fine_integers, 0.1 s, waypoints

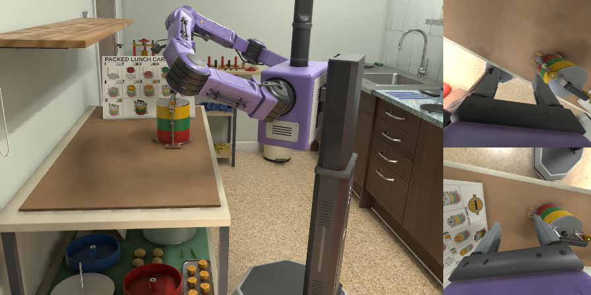R 552 -114 257, 0 1 -100, -77 64 0, 70. L 391 211 256, 0 0 -100, 77 -64 0, 70. Base. Camera -309 1432 536, 38 -86 -33, -91 -41 2
55232,-11401,25666,-13359,28396,100,6976,39135,21050,25552,-28440,-13342,-3,6976,0,0,0

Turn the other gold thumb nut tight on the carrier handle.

done
